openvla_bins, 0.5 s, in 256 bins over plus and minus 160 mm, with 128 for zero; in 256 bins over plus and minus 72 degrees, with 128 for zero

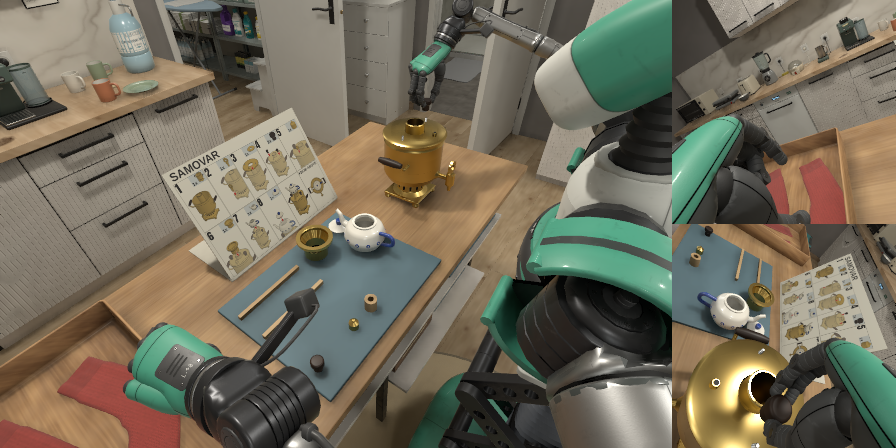R 241 -332 992, 6 76 64, -86 36 -35, 20, tips 15 29 124, 24 63 125, 6 63 125, -10 42 56, -22 41 51. L -190 171 464, -28 43 86, 86 51 3, 32, tips 16 -14 124, 15 -79 126, 6 -44 74, -10 -40 66, -21 -39 60. Base. Camera 699, -6 -76 -65

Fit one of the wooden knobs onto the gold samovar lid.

136 133 153 128 127 128 13 128 128 128 128 128 128 128 128 128 128 128 128 128 128 128 128 128 128 128 128 128 86 128 128 128 128 128 128 128 128 128 128 128 128 128 128 128 128 128 128
